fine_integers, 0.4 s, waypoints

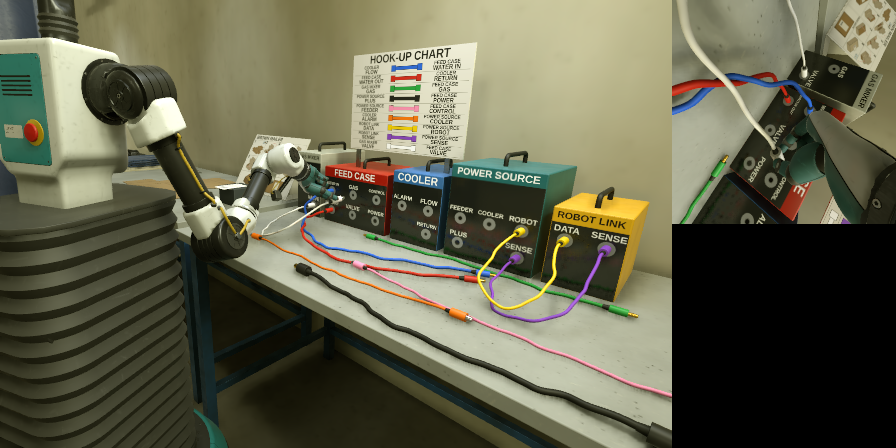R 522 -402 125, 42 -78 -47, 78 58 -26, 2, tips 15 35 124, 16 59 125, 6 45 62, -10 43 55, -22 42 51. Base. Camera -579 -805 377, 91 32 -28, 34 -94 3
52162,-40192,12529,8239,20092,-8263,241,1460,3451,12394,1574,5865,12520,644,4521,6215,-995,4315,5526,-2192,4197,5056,0,0,0

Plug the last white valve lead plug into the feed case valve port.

55922,-39833,8344,5194,22192,-6823,0,1953,6813,10803,2266,2581,10726,636,4502,6153,-1008,4344,5507,-2135,4141,5065,17,5,8
